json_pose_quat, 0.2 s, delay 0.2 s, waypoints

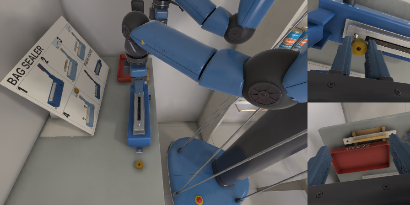R 339 -410 200, 1 0 -100, 0 100 0, 94. L 433 -153 127, 0 -5 -100, -8 100 -5, 25. Base. Camera 423 259 518, -8 -65 -76, -100 7 5
{"right": {"position": [0.339, -0.410, 0.200], "rotation": [0.003, 0.001, 1.000, -0.001], "gripper": 0.094}, "left": {"position": [0.433, -0.153, 0.127], "rotation": [0.001, 0.042, -0.999, 0.026], "gripper": 0.025}, "base": [0.000, 0.000, 0.000]}

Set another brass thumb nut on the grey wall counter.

{"right": {"position": [0.339, -0.409, 0.200]}, "left": {"position": [0.452, -0.071, 0.138], "rotation": [0.002, 0.044, -0.999, 0.026], "gripper": 0.000}}
